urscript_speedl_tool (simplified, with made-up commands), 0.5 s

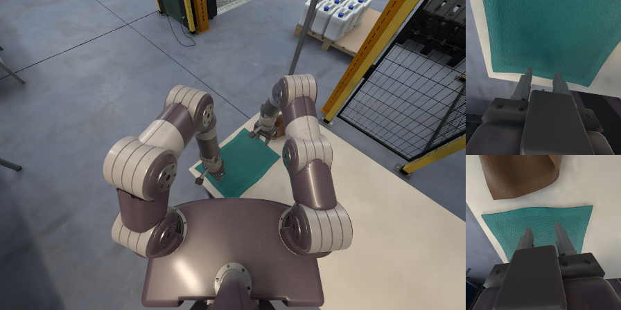R 150 804 509, 0 100 -1, 78 -1 -63, 45. L -80 812 318, 0 100 1, 70 0 -71, 44. Base. Head 0 62. Camera 1667, 0 88 47, 100 0 0

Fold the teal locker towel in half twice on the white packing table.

right: speedl(in_tool([0.009, -0.016, 0.041, 0.00, 0.00, 0.21]), a=5)
right: rq_move(133)
left: speedl(in_tool([0.008, 0.015, 0.028, 0.00, 0.00, 0.02]), a=5)
left: rq_move(135)
set_base([0.000, 0.000, 0.000])
set_head([0.00, 0.00])
